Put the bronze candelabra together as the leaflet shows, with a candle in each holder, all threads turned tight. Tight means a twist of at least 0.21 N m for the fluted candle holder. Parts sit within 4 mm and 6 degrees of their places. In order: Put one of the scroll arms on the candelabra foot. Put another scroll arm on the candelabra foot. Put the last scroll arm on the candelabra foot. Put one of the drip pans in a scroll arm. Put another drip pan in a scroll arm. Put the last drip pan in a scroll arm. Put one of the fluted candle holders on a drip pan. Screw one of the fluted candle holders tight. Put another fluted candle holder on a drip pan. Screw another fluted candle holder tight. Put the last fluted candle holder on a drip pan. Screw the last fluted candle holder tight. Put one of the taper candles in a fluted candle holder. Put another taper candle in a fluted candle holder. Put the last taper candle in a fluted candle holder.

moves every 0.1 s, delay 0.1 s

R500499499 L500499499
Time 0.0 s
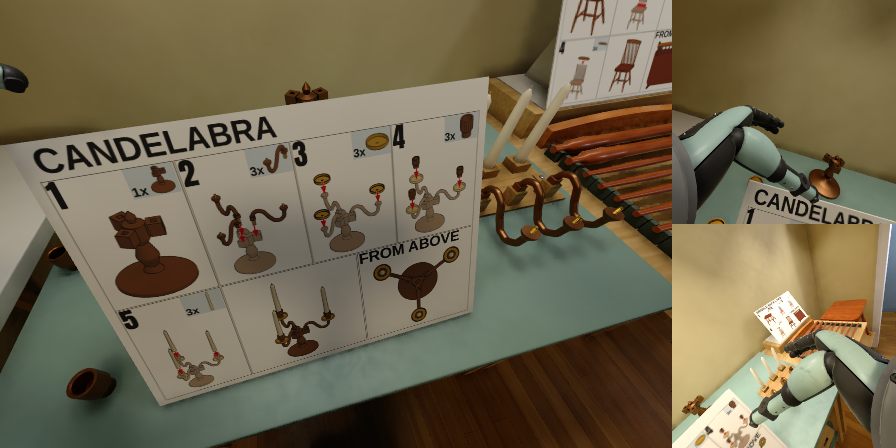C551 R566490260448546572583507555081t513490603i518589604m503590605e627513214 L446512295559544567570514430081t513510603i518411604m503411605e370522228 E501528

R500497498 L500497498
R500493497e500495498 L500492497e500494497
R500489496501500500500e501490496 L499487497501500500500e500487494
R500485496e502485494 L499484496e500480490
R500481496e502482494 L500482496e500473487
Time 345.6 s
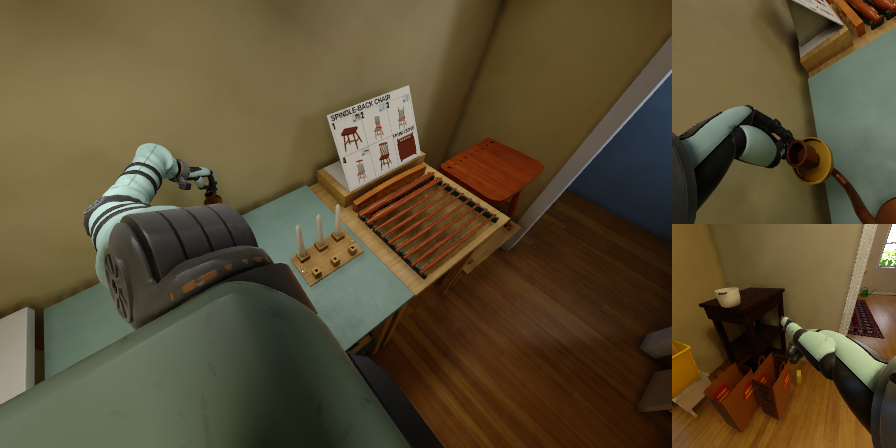C550 R662611129556567549566500425000t554581567i519568588m504570594e549596123 L397644404500600498458499409000t513450595i520451605m504457601e410582318 E554550

Lt500542509m501482503
Lt501550507m501491501
Lt502554504
Lt503558502m500498500
Lt502556500
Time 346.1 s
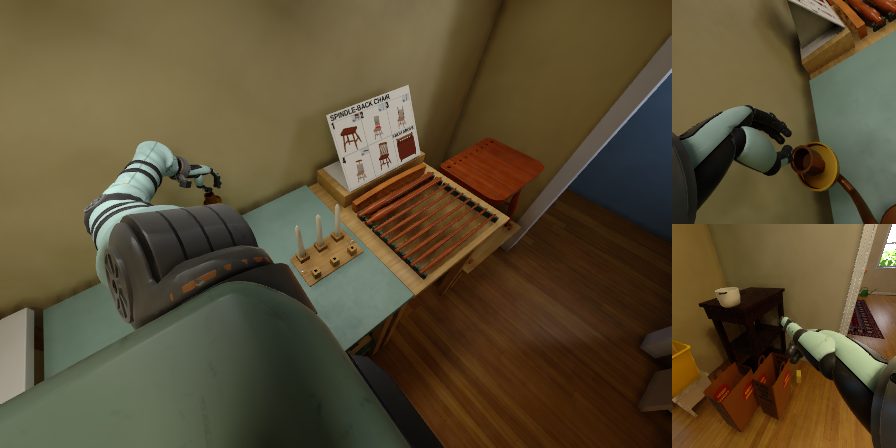C551 R662611129556567549566500425000t554581567i519568588m504570594e548596123 L398643405500600499458499409018t511464599i520434605m506434606e410581319 E554550

Lt505553499
Lt507551498
hold
Lt505505499
Lt499482503
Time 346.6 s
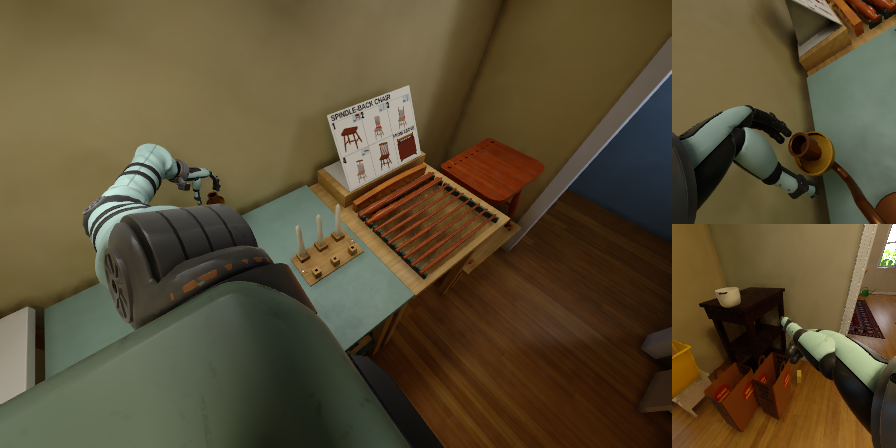C550 R662611130556567549566500425000t554581567i519568588m504570594e550596124 L397645403500600498458498409068t517515601i520434605m505433605e411582319 E554550

Lt497478504
Lt497482501
Lt497490500
hold
hold
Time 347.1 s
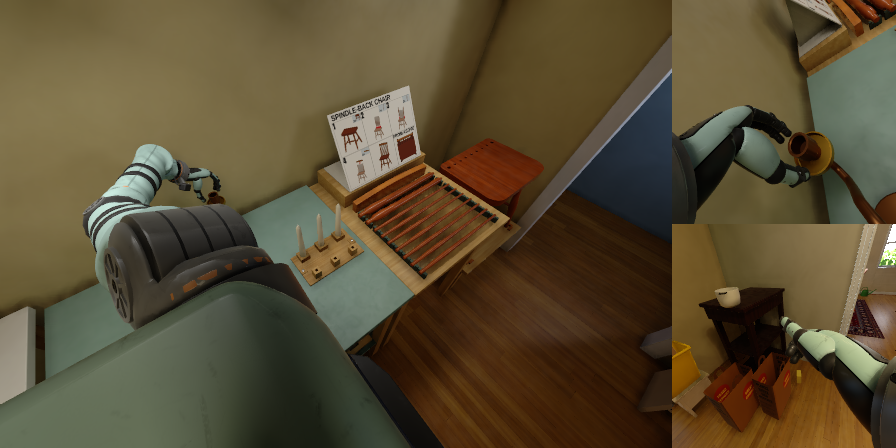C550 R662611129556567549566500425000t554581567i519568588m504570594e549596124 L397645403500600498458498409044t513490605i520434605m505433605e410582319 E554550

Lt500499500
hold
hold
hold
hold
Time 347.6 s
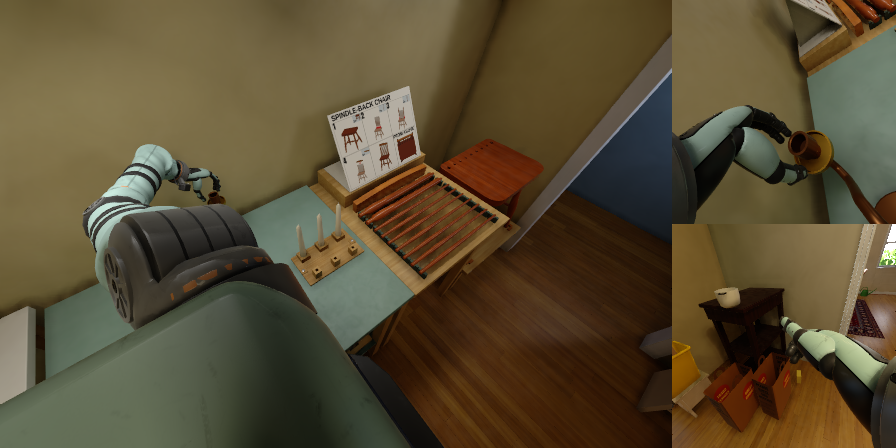C550 R662611130556567549566500425000t554581567i519568588m504570594e549596124 L397645403500600498458498409042t513488605i520434605m505433605e410582319 E554550

L504500497t500498500i500502500m500502500
L507501494t500497500
L508500494t501491499i499505500m500505499
L508499496499497501500t500498500i499501500m500501500
L505499498499481501500t500501500i500499500
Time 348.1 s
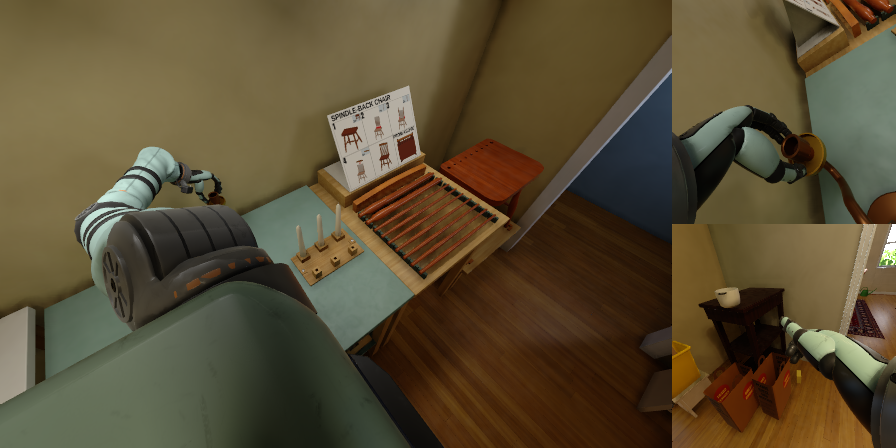C550 R662611130556567549566500425000t554581567i519568588m504570594e549596124 L400645401499600498459498409034t513483604i520437605m505436605e408582315 E554550

L501499500500464501500
L502499499501458501500e487484489
L504499499501458500500e496499493
L502499500501457500500e504511498
L500498502501453502500
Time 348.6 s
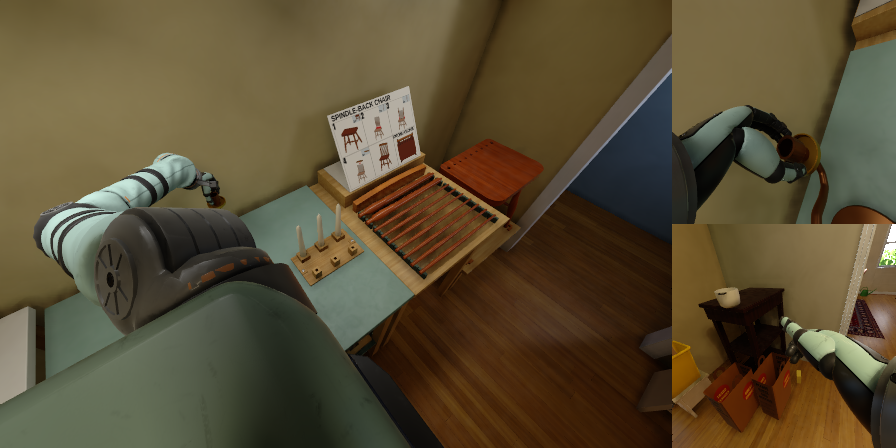C550 R662611130556567549566500425000t554581567i519568588m504570594e549596124 L401646400500600497526497403038t513486604i520435605m505436605e404579310 E554550

L500498502500449502500
L501499501500448502500
L500499501500448502500
L500499501500449502500
L502499499499457502500
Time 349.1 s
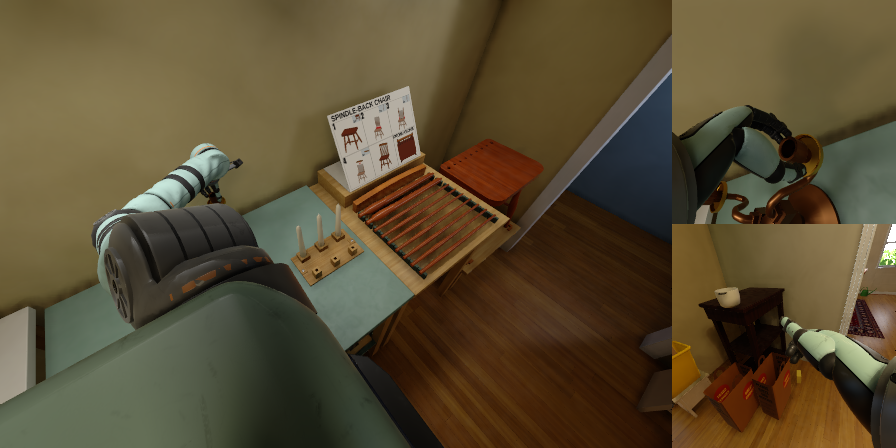C550 R662611130556567549566500425000t554581567i519568588m504570594e549596124 L400646401500600499594499466038t513486604i520435605m505436605e418590321 E554550

L502499499498477502500
L502499499499493501500
L501499499
hold
L500499499499500500500t500495500i500505500m500505500
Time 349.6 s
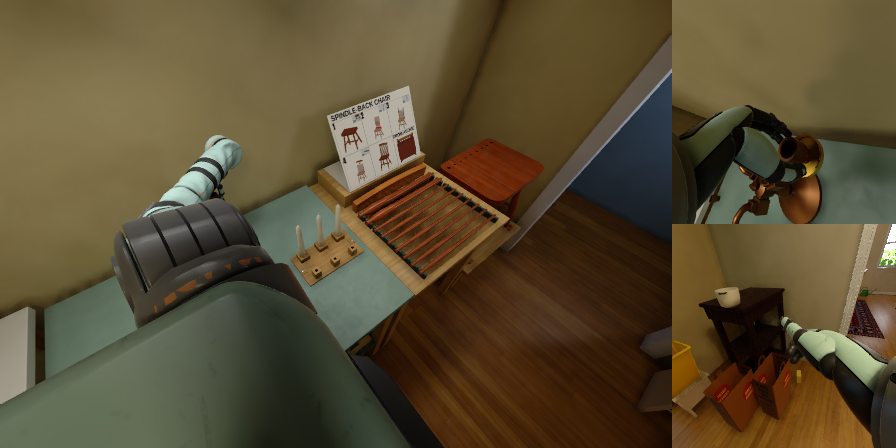C550 R662611130556567549566500425000t554581567i519568588m504570594e549596124 L400646400499600498600501495038t513486604i520435605m505436605e423592326 E554550

L501499500
Lt500495500i500505500m500505500
Lt500496500i500505500m500505500
Lt500496500i500505500m500505500
Lt500496500i500503500m500505500
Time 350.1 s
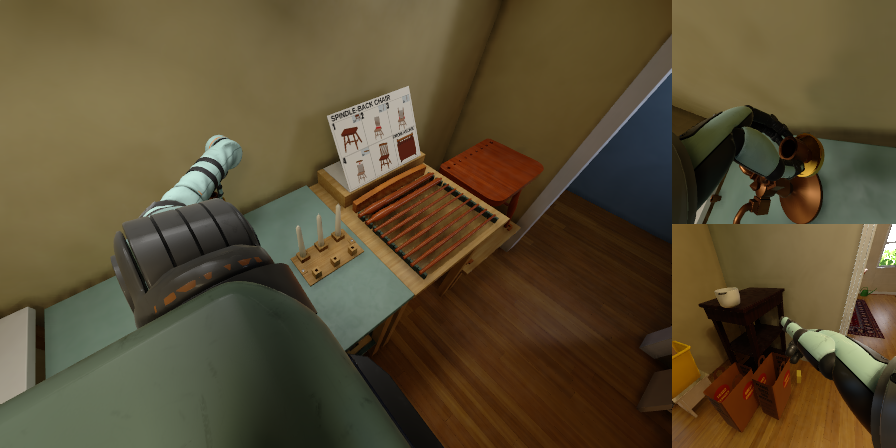C550 R662611130556567549566500425000t554581567i519568588m504570594e549596124 L400646400499600497600501495027t513481605i520441605m505442605e423592326 E554550

Lt500497499m500502499
Lt501484496i499508498m500507497
Lt502472490i498514495m499512494
Lt503469487i497517494m499514493
L500498500500503500500t502477492i498512496m500510496
L500498500500509500500t504478493
L500498501500514500500t504479493
